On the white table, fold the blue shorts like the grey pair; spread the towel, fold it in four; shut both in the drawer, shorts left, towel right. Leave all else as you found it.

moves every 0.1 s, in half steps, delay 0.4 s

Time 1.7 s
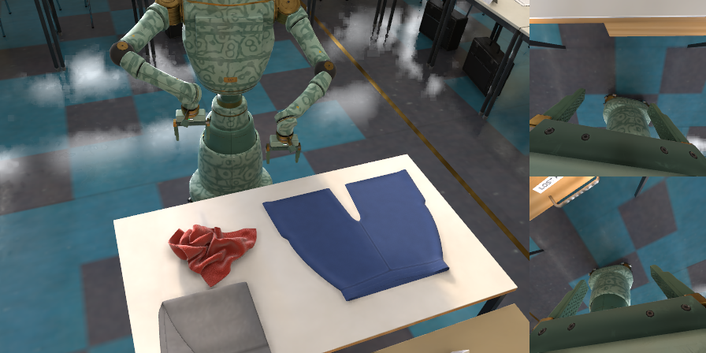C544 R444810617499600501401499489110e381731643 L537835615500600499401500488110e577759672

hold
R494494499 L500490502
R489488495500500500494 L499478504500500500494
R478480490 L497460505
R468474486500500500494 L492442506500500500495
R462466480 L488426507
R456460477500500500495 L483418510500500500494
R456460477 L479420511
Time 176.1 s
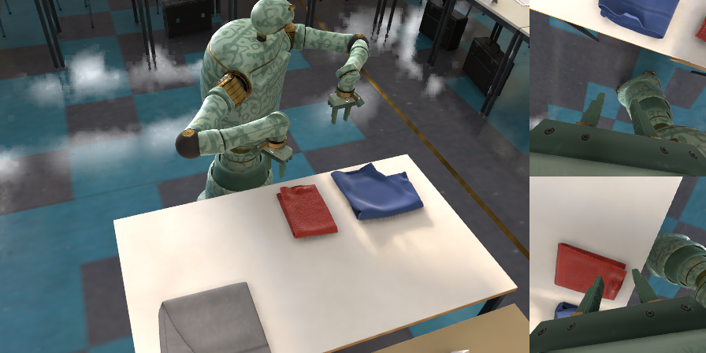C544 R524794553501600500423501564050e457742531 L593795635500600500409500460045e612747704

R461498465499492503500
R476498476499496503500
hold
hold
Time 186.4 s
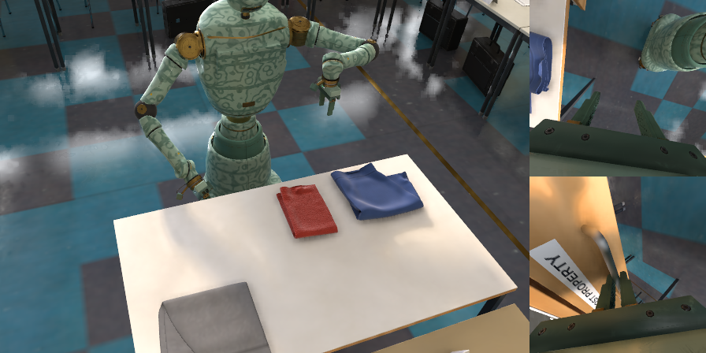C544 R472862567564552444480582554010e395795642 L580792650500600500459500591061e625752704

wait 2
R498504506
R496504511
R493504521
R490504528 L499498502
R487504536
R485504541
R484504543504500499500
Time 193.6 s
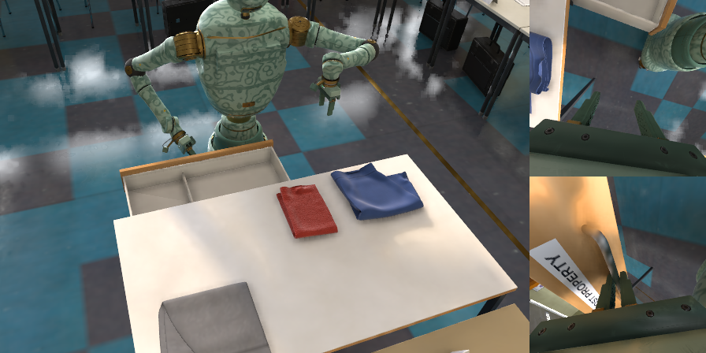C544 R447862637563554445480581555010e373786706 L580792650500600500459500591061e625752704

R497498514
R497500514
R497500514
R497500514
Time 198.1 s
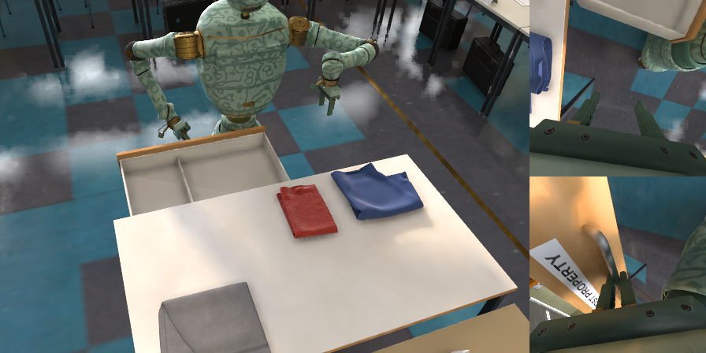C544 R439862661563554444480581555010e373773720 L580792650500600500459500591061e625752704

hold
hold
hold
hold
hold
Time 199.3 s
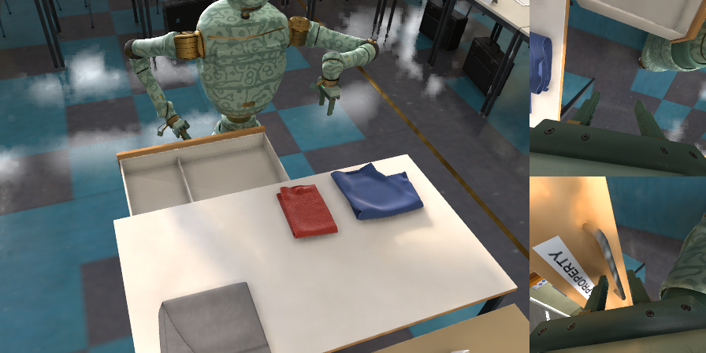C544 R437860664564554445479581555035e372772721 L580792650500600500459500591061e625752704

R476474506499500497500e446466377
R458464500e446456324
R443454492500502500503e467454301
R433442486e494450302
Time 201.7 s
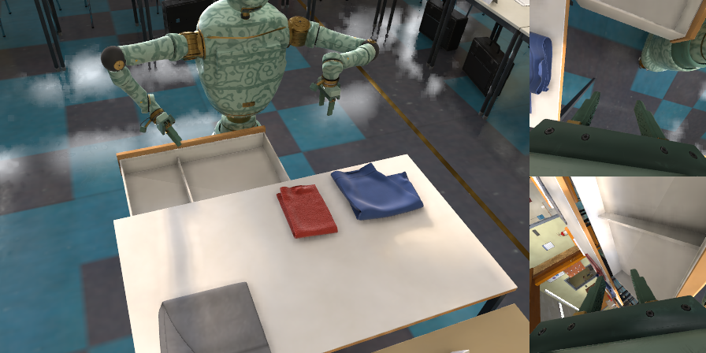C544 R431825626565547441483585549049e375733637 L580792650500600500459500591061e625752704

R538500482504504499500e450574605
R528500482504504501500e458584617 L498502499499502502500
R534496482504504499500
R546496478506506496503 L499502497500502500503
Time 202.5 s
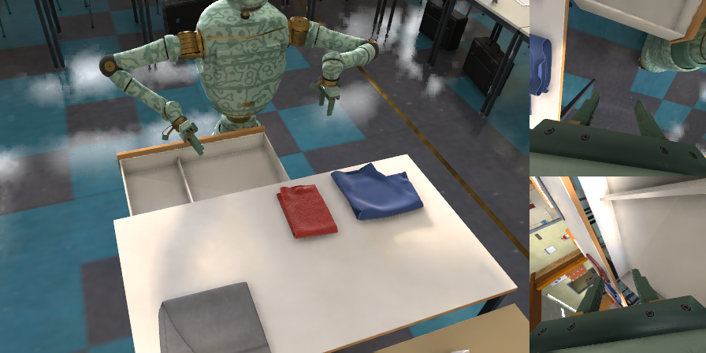C544 R455826615563548439486585552050e362757663 L580792650500600500460500592061e625753704

R591490460514512497500e574572431 L489508483500502500500
R590488462514512497500e581562427 L487510483500502500504
R584486466514514497500e583546428 L485510482500504500500
R577486470514514497503e581532433 L484510479
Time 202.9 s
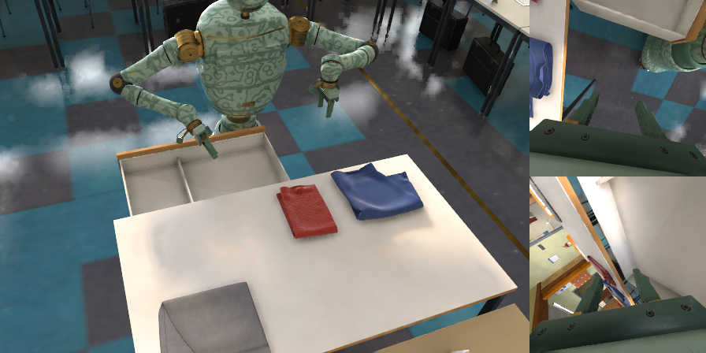C544 R471825607560550437494581558057e369777661 L578793647500600500461500592064e624753702

R565484479514514497500e571520443 L486508480497502501500
R552484487514512497500e562512452 L486508480497502501500
R538486495516508502500e551496452 L485506482
R529488502519502511500e546482449 L485506482500502500500
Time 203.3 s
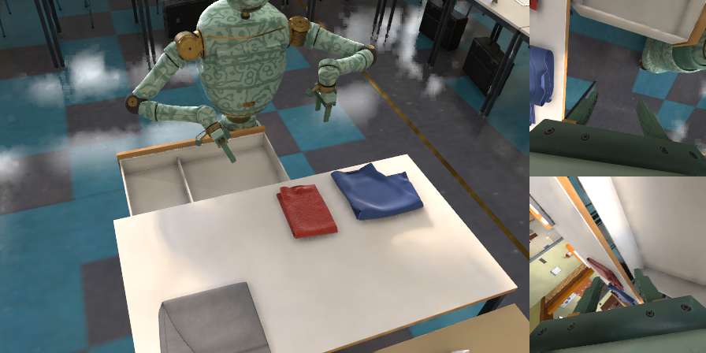C544 R489822599555554437502575566060e385790647 L576796643500600501463499593068e623755697

R523488506521498518500e545476450 L488506481
R520486509524494523504 L487506483500502500500
R518484509524494523500 L487506483
R516484510524492523500 L485506482
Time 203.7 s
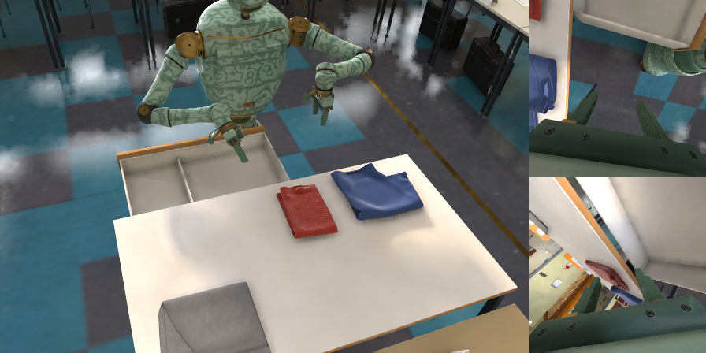C544 R499820596550561439507567574060e399792636 L573797639499600500464500593068e620757693

R514484509525492524500 L485506482
R513480511525494524500 L486504480498502499500
R512478513524494523500 L484504479
R510478512524494523504 L484506479
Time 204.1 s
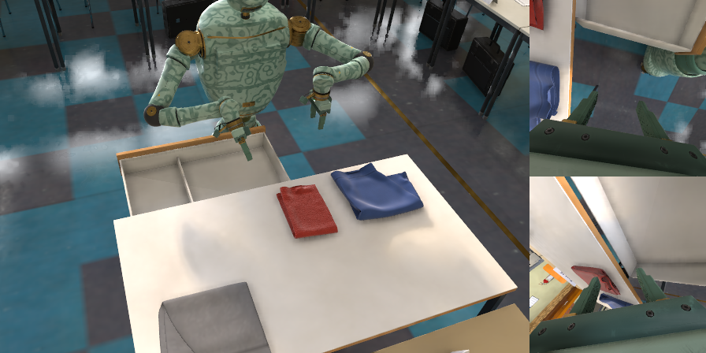C544 R503817598541578452494555584064e408788626 L570799635500600500465500594068e618758688

R509476512524492523500 L484504479500502500500
R506474513524492523500 L486504480
R503474514525494524500 L484504479
R502472513525494524500 L482504479
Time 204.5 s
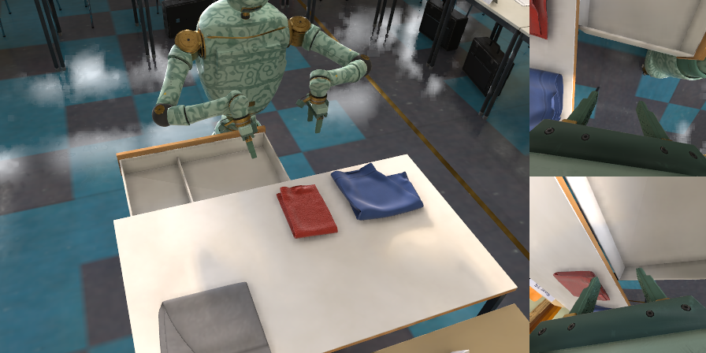C544 R506813599529590468482538591064e419781618 L567800631500600500466500594068e615759684

R500472513522494521500 L484504479
R498474512519494518500 L485502482
R497478509514496514500 L490502486500502500500
R497484508511498510500 L493500491
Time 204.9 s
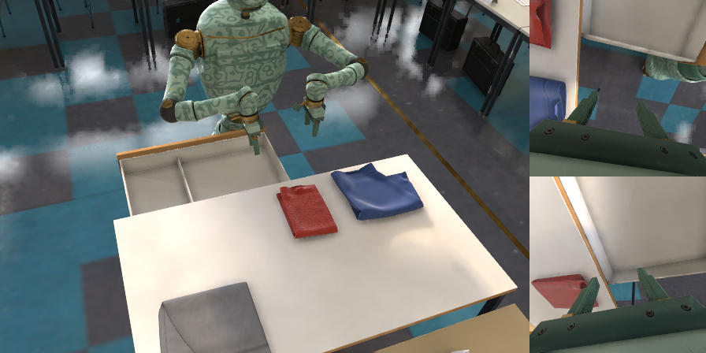C544 R507808602514598486473517595068e428771611 L563801626500600500467500594068e612760679

R499492504506498506500 L496500494
R499496502 Le498510499
hold
L499500502
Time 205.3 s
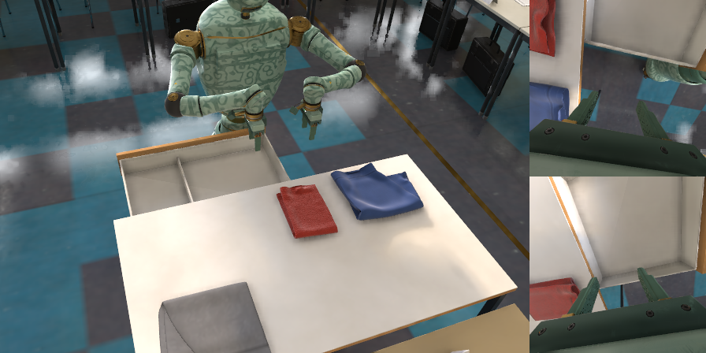C544 R507803604502600499468502595068e434762608 L561802623500600501468499595068e609760676

hold
B501504500
B502513500
B503525500
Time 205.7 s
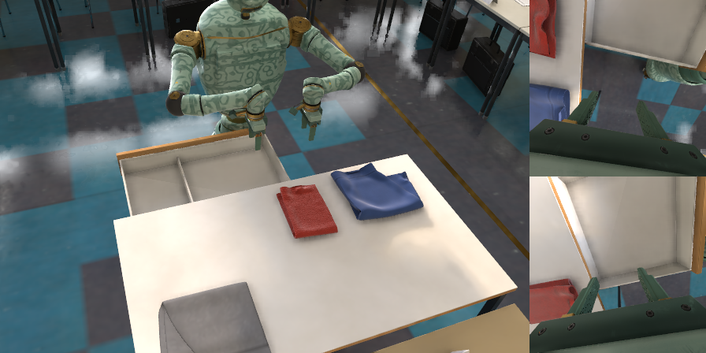C544 R507802604500600501468499595068e436760608 L561802622500600500468500595068e608762675

B504536500
B505545500
B506553499
B507559499
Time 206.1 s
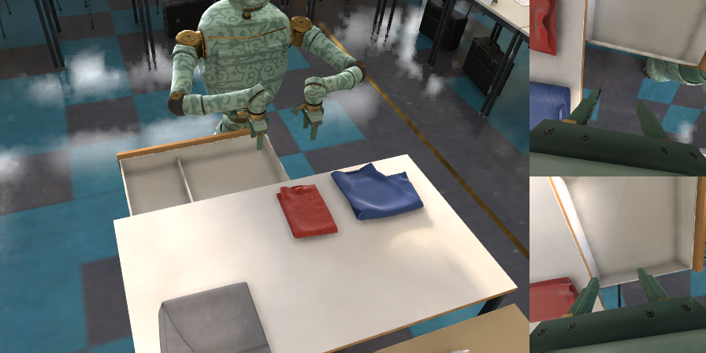C544 R509802604500600501468499595068e438760608 L564802623500600500468500595068e610762675

B508563500
B508565500
B508565499
B508563499
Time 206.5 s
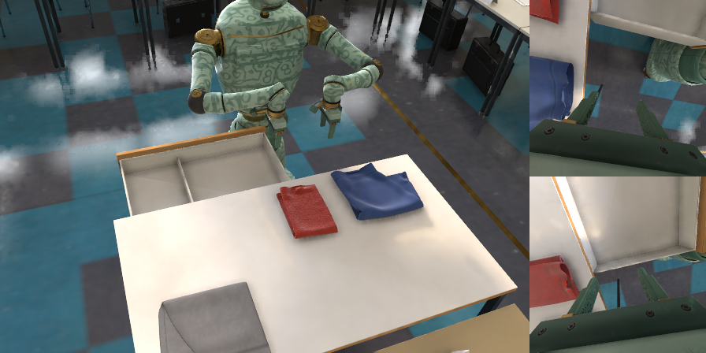C544 R529802609500600501468499595068e455760612 L583802627500600500468500595068e628762679

B507558500
B506551500
B505542500
B504532500
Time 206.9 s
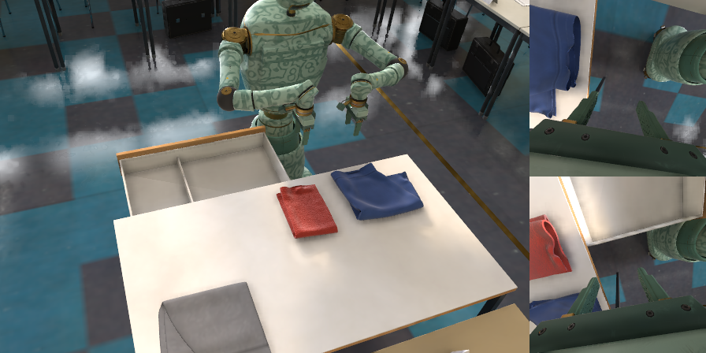C544 R556802615500600501468499595068e482760618 L610802633500600500468500595068e654762685

B503521500
B502510500
hold
B502500500
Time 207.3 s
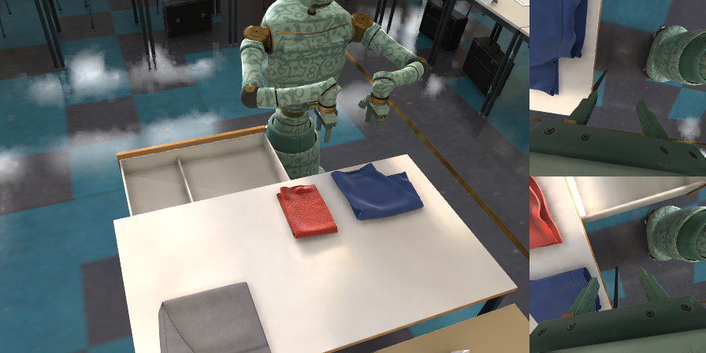C544 R576802619500600501468499595068e503760623 L630802637499600500468500595068e675762689

B504500500
B505500500
B507500500
B509500500
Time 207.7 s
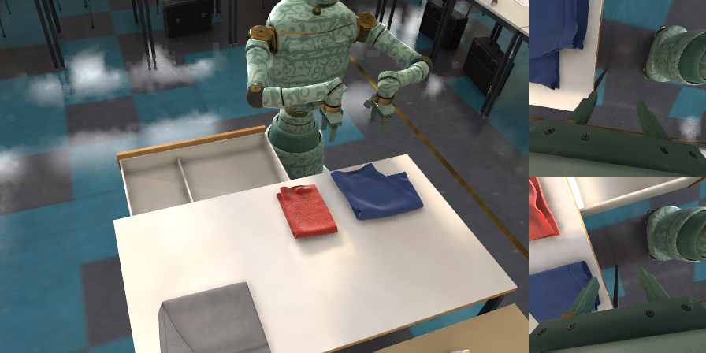C544 R579802619500600501468499595068e508760624 L633802638500600500468500595068e681762690

B510500500
B512500500
B514500500
B515500500
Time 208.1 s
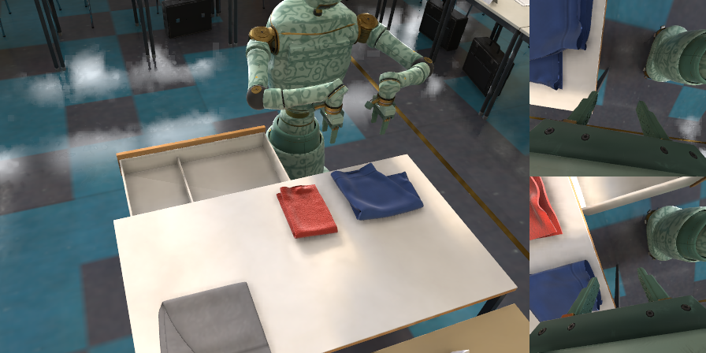C544 R580802617500600501468499595068e509760622 L635802635500600500468500595068e682762688

B516500500
B518501500
B519501500
B520501500
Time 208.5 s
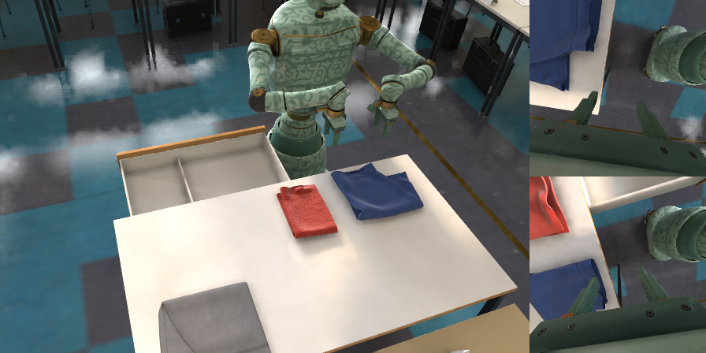C544 R582802612500600501468499595068e511760617 L636802630500600500468500595068e684762684

B521500500
B522500500
B523501500
B524501499
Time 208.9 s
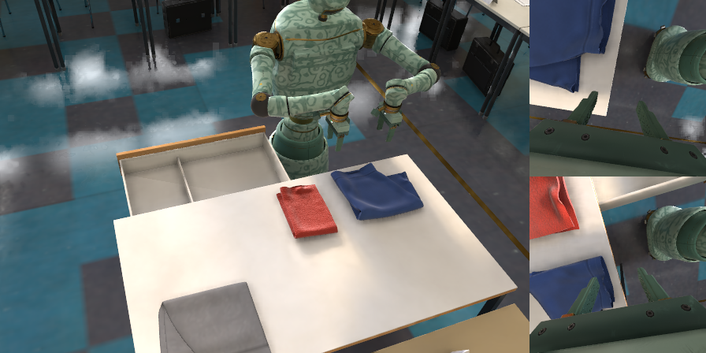C544 R585802605500600501468499595068e514760610 L639802623500600500468500595068e686762677

B524501499
B525501500
B525501500
B526500500
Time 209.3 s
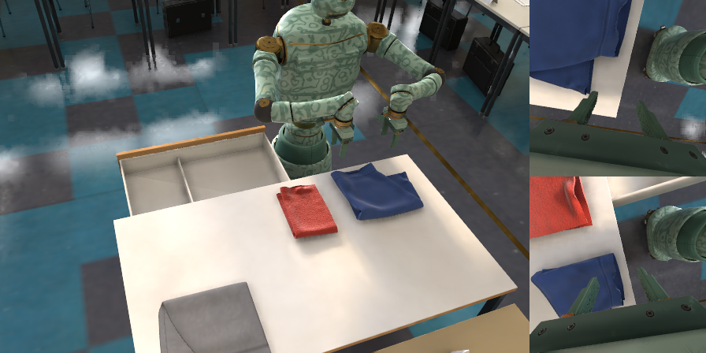C544 R588802596500600501468499595068e517760602 L642802614500600500468500595068e689762668

B526501500
B526501500
B526501500
B526501500
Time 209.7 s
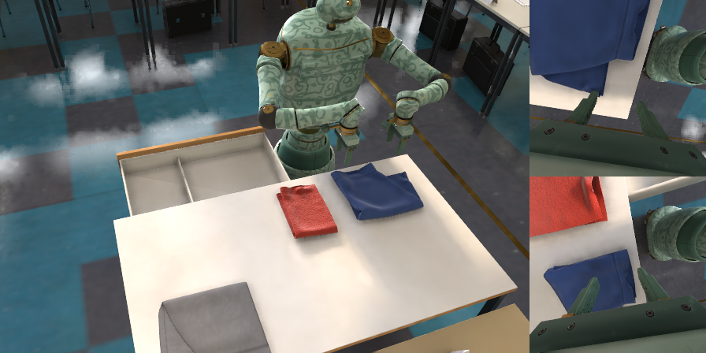C544 R592802587500600501468499595068e520760592 L646802605500600500468500595068e693762658

B526501500
B525500500
B524500500
B524501500
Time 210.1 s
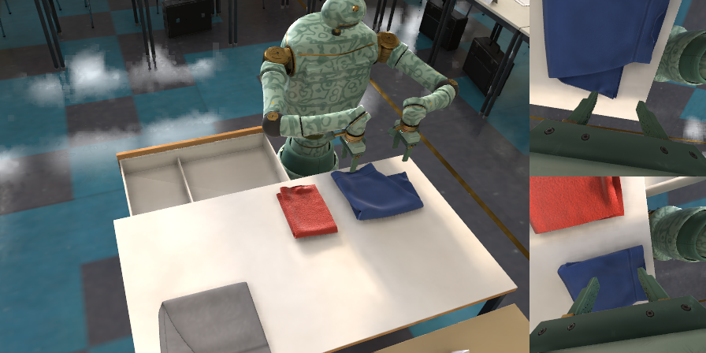C544 R596802576500600501468499595068e524760582 L650802594500600500468500595068e697762648

B524501500
B523501500
B522501500
B521500500
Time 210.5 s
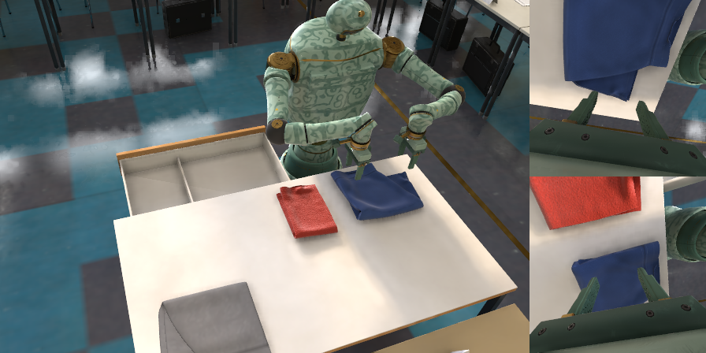C544 R599802566500600501468499595068e528760572 L653802584500600500468500595068e701762638

B520500500
B518501500
B517501500
B516500500
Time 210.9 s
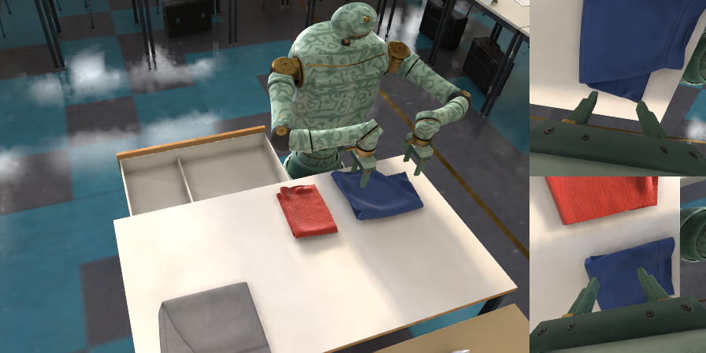C544 R603802557500600501468499595068e532760563 L657802576500600500468500595068e704762629

B515500500
B513500499
B511501499
B510501500
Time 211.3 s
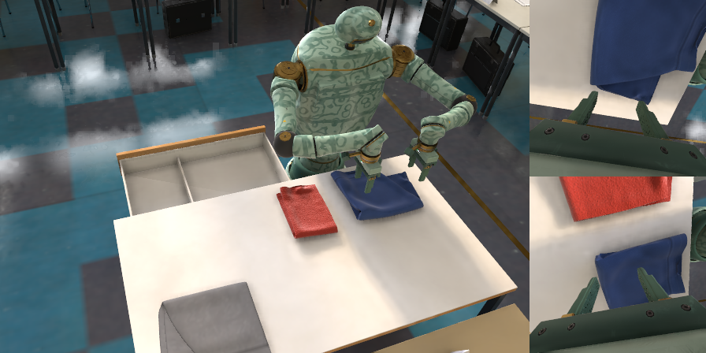C544 R606802550500600501468499595068e534760555 L660802569500600500468500595068e707762622

B509500500
B507500500
B505500500
B503500500
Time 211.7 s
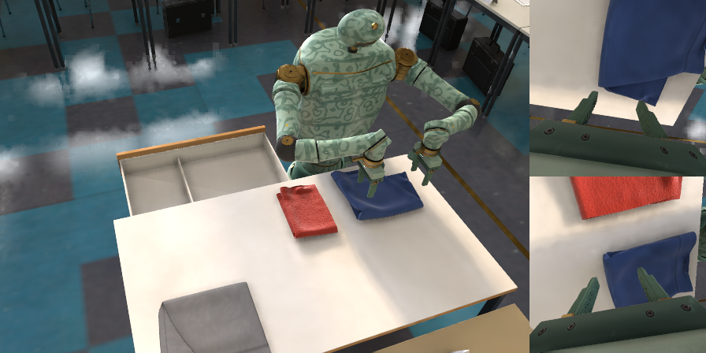C544 R607802545500600501468499595068e536760550 L661802563500600500468500595068e709762616

hold
hold
R503504499 L499504496
R506512494502500501500 L499510491502500501497
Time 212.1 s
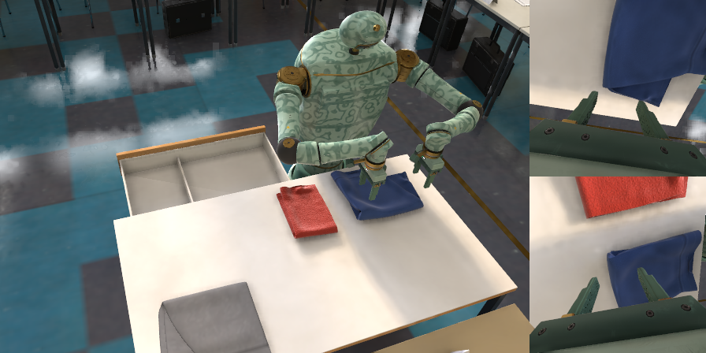C544 R608802543500600501468499595068e537760547 L662802561500600500468500595068e710762613

R512522489504500501500 L497520484504500501500
R515528486504500501495 L497526480504500501497
R517534487506500502500 L497534478506500502500
R517538487506498502496 L497538478506498502496
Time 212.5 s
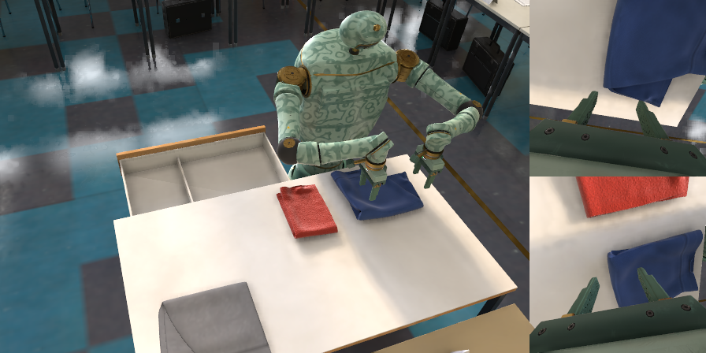C544 R609803542500600501468499595068e538760547 L662803560500600501468499595068e710762613

R516542491506498502500 L496540482506498502500
R515540495504500501500 L494542487504500501500
R511540498502500501500 L492542493502500501500
R508540501502500501500 L493542495502500501500
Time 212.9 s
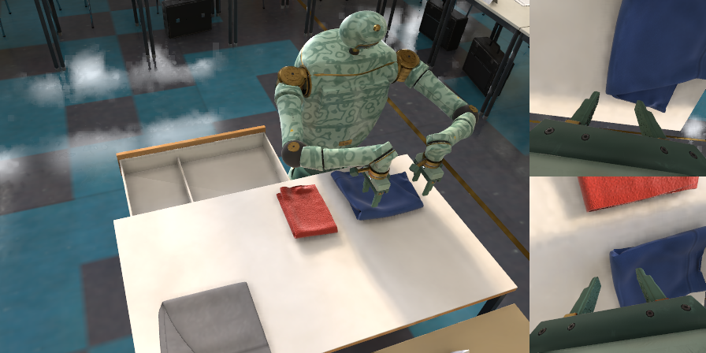C544 R612809539498600505468495595059e541764548 L662809556498600505468495595059e706765611

R506538502 L494540498
R504534501 L494536498
R503524503 L496526501
R501516504 L497518501
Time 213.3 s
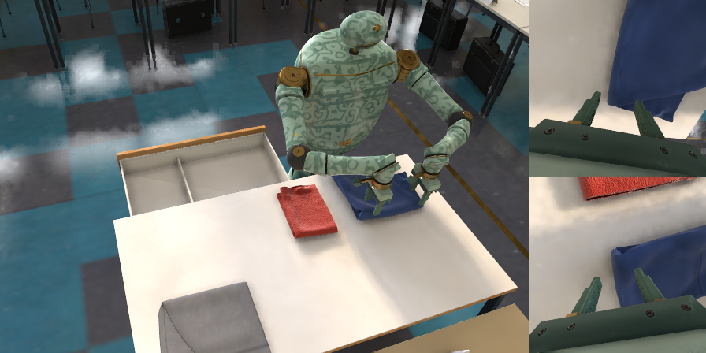C544 R615818538497600508468491594059e546769550 L661818553497600508468491594059e702771609

R499508502
hold
L498498499
hold
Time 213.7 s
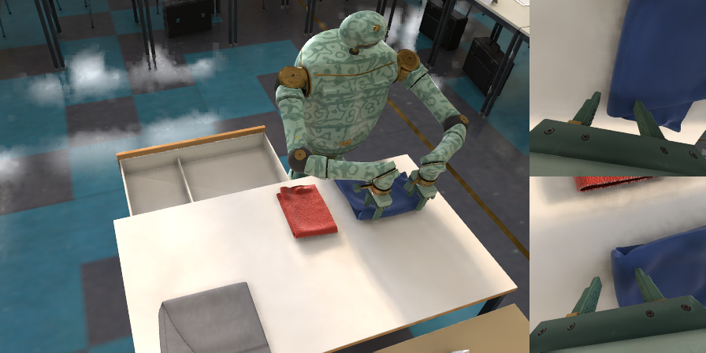C544 R616825539497600509468491594059e548774552 L660825553497600509468491594059e700775609

R500500500 L499500502
R499506502 L499506502
R501514504 L499514502
R499518504 L500516500
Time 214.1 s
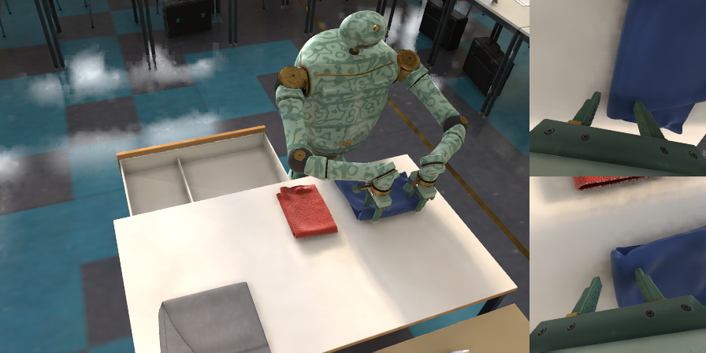C544 R616825539497600508468491594059e547775552 L660826553497600508468491594059e699776609

R499518504 L500516500
R499516504 L499516502
R499518504 L499518502
R499518504 L499516502
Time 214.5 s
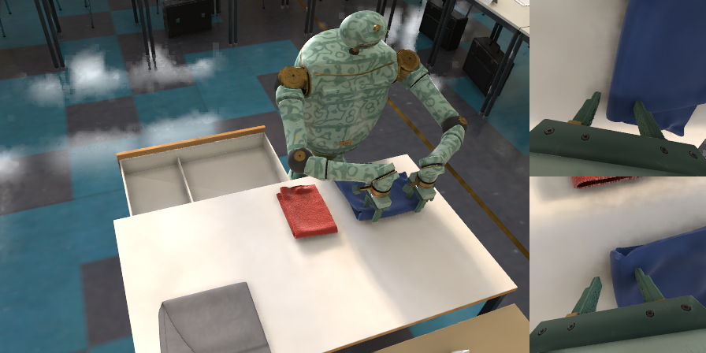C544 R616827539497600508468491594059e547776553 L660828553497600509468491594059e699777610

R499518504 L499516502
R499512502 L499514502
hold
R500504500
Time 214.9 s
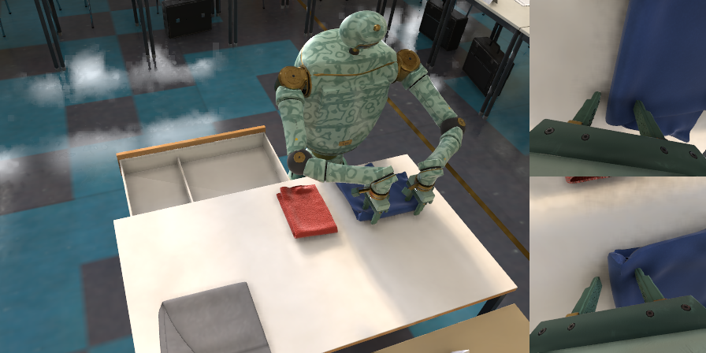C544 R615831540497600509468491594059e547778554 L660832553497600509468491594059e698779610

L500506500
R500504500
R500504500
hold
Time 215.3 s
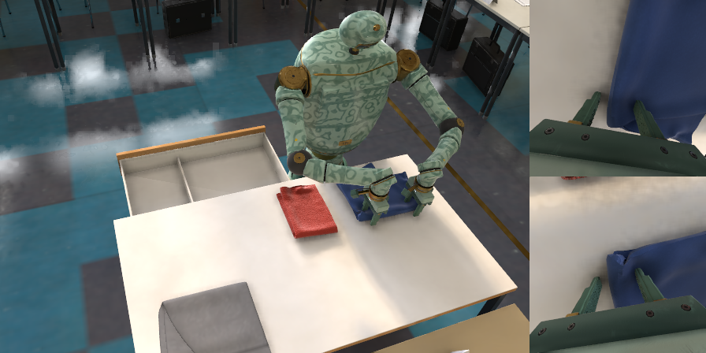C544 R615833540497600509468491594059e548779555 L660833553497600509468491594059e698780610

R500506500 L499504502
hold
L499506502
hold
R499504502498500499494 L499506502498500499494
hold
R499504502500500500495 L501506504500500500495
R499506504
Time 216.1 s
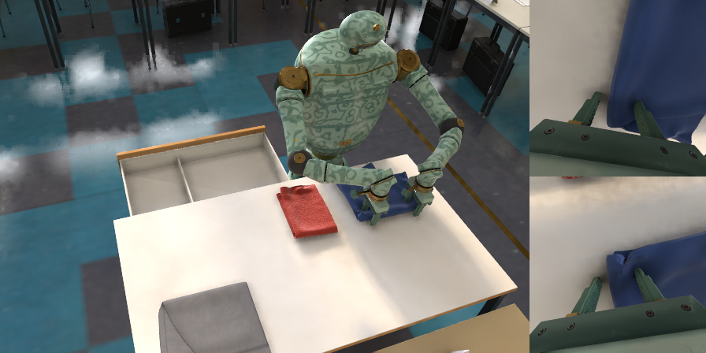C544 R615833540497600509468491594059e548780555 L659833553497600509468491594059e698780610

R499506504500500500494 L501506504500500500495
L500506506
R497506503500500500493 L501508504500500500492
L498508506503500499500
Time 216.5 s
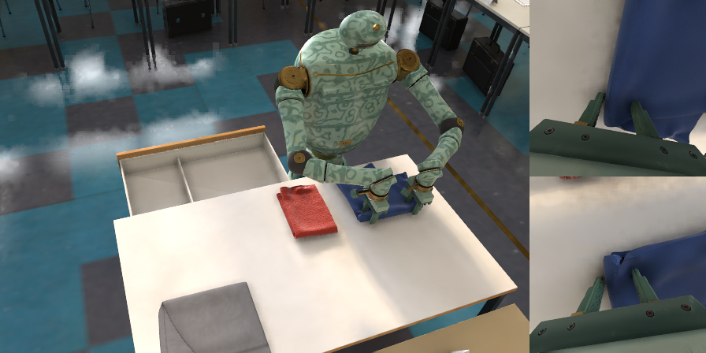C544 R615833540497600509468490594049e548779555 L659833553497600509468490594048e698780611

R497506503502500501496 L501508504503500499496
R499506504 L501506504
R499506504502500501493 L501506504500498500494
R498506506 L500506506502498501500
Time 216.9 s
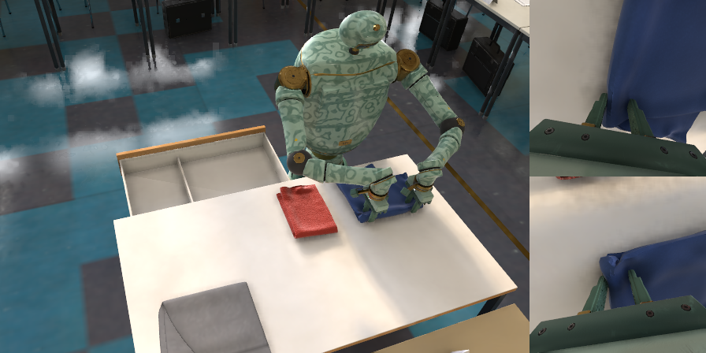C544 R615833541497599510468490594036e547779555 L659833554496599510468490594036e698780611

R496506505500500500494 L500508506502500501493
R496506505 L500508506
R496508505502500501493 L499506508502500501493
R495506507 L499508508
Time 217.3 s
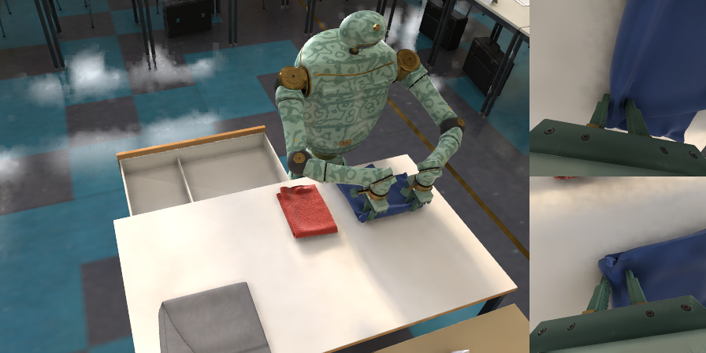C544 R615833542496599511468488594028e547779555 L659833555496599511467489594029e698780611

R495508507502500501492 L499508508503500499493
R496508505502500501500
R495508507503500503492 L499508508502500501492
R495506507503500503492 L499508508504500501492
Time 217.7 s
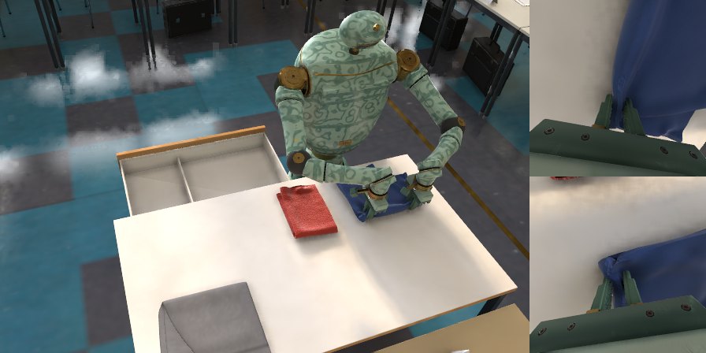C544 R615833543496599512468488594020e547779554 L658833556495599512467488594019e699780611

L499510510
R496508505 L499508508
R495508507502500501494 L499508508503502499494
R495506507 L499508508
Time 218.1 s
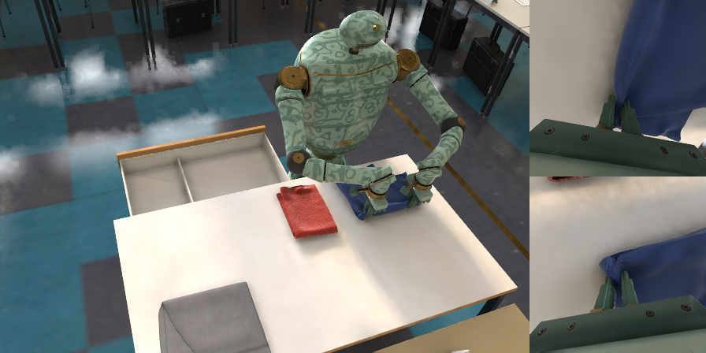C544 R614832544496599513468486594013e547779554 L658832556495599512467487594012e699779611

R495506507 L499508508502500501495
L500508506502500501495
L500508506503500499495
hold
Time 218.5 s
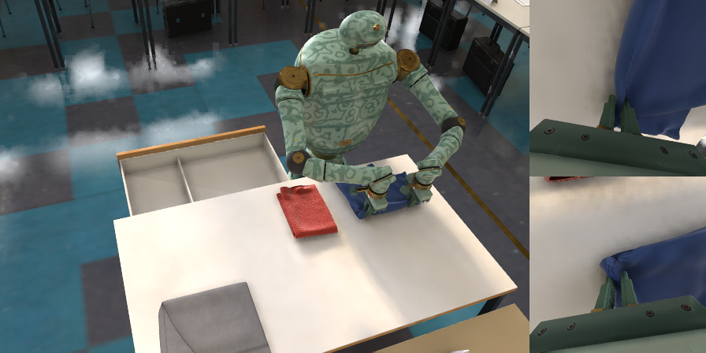C544 R614832544496599514468486594012e547779554 L658832557495599513468486594011e699779611

R497506501
L501508503
hold
hold
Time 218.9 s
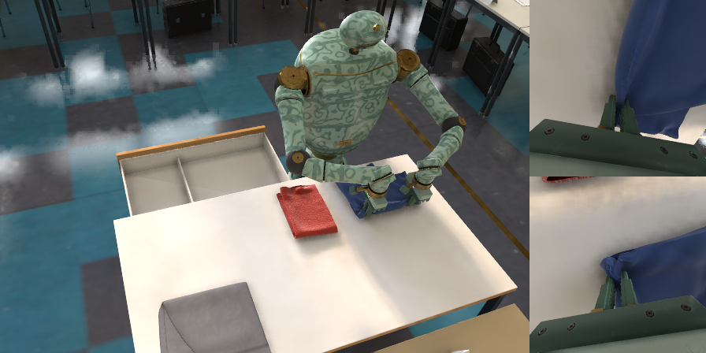C544 R614832545496599514468485594011e546779554 L658832558495599514467485593009e699779611

L501506503
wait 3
R497500501 L501500503
R497492501 L501492504
R497480501 L501482504
R497468501 L501470504498502499500
R497458503499498502500 L500458506
R495452502 L499454508498500499500
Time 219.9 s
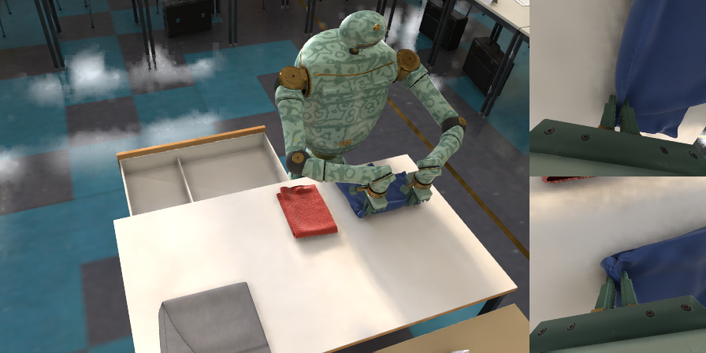C544 R614832545496599514468485594011e546779554 L658831558495599514467485593009e699778611

R495452507497500501500 L496454511
R495454509 L495454513498500499500
R493454514498500499500 L497454516
R492454516498500499500 L495454520499500497500
